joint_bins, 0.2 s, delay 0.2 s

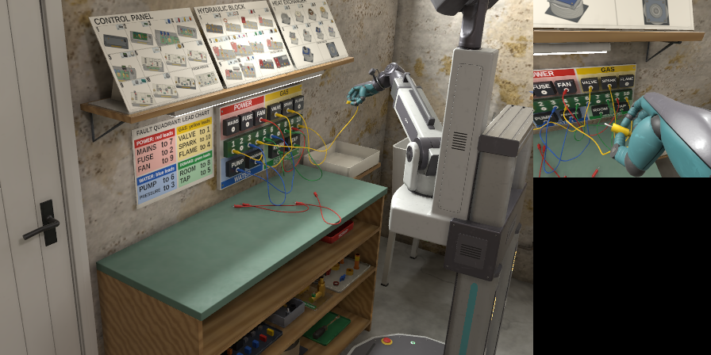R joints 53 108 55 41 -78 -2, 525 -362 406, 36 49 -80, 81 -58 1, 0, tips 18 35 105, 19 58 104, 7 34 77, -8 30 70, -17 31 62. Torso joints 688. Base. Camera -420 1893 1027, 48 -80 -37, -85 -52 2

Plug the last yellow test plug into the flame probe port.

116 122 132 98 157 156 0 128 129 127 128 127 127 128 127 126 128 128 127 128 128 126 128 128 128 128
